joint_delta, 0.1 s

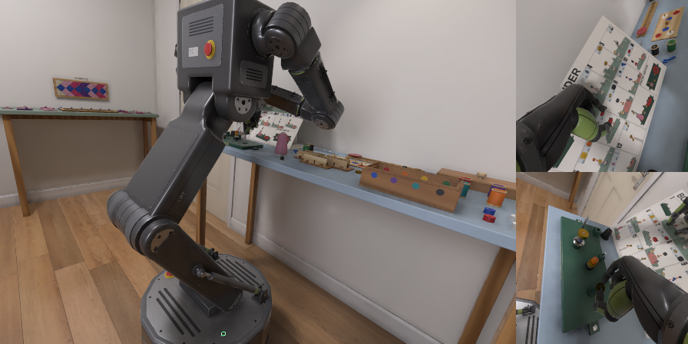R joints 53 6 -87 117 28 -79 51, 279 146 854, -3 2 -100, 58 81 0, 7, tips 18 30 107, 18 61 108, 7 44 66, -10 41 59, -22 41 53. L joints 56 63 -44 109 81 -71 -2, 484 263 995, 1 0 -100, -77 64 0, 13, tips 15 -27 124, 15 -67 125, 6 -44 74, -10 -41 66, -21 -40 60. Torso joints 422. Base. Camera -481 -636 1005, 71 64 -28, 69 -72 9

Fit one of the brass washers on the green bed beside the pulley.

R498501498499498503499493t500503498i501496498m500500500r500500500l500500500 L500500500500500500500499i500500500m500500500r500500500l500500499 B500500500
